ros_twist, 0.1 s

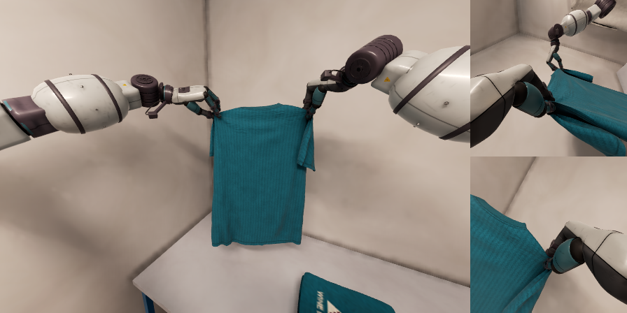R 831 -56 801, 52 22 -83, 76 33 56, 0, tips 21 48 154, 30 63 155, 4 59 153. L 739 299 797, 72 -39 -57, 1 83 -55, 0, tips 24 -48 154, 31 -67 156, 6 -60 153. Base. Head 17 14. Camera 133 28 787, 93 29 -25, 30 -96 0

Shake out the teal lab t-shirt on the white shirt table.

right_twist: {linear: {x: 0.000, y: 0.000, z: 0.000}, angular: {x: 0.00, y: 0.00, z: 0.00}}
right_gripper: {position: 0.000}
right_thumb: {thumb_x: 0.000, thumb_y: 0.000, thumb_z: 0.000}
right_index: {index_x: 0.000, index_y: 0.000, index_z: 0.000}
right_middle: {middle_x: 0.000, middle_y: 0.000, middle_z: 0.000}
left_twist: {linear: {x: 0.000, y: 0.000, z: 0.000}, angular: {x: 0.00, y: 0.00, z: 0.00}}
left_gripper: {position: 0.000}
left_thumb: {thumb_x: 0.000, thumb_y: 0.000, thumb_z: 0.000}
left_index: {index_x: 0.000, index_y: 0.000, index_z: 0.000}
left_middle: {middle_x: 0.000, middle_y: 0.000, middle_z: 0.000}
cmd_vel: {linear: {x: 0.000, y: 0.000}, angular: {z: 0.00}}
head: {pan: 0.00, tilt: 0.00}
